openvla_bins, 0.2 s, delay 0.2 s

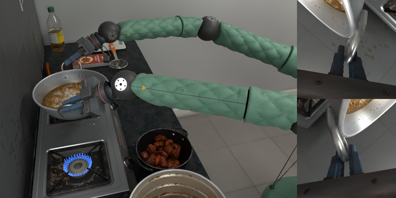R -326 -146 1107, -79 61 -10, 19 9 -98, 10. L -257 23 867, -91 31 26, 19 90 -39, 10. Camera 704, 0 -81 -59

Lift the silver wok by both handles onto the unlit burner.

121 122 149 127 126 128 1 123 121 150 128 127 127 0
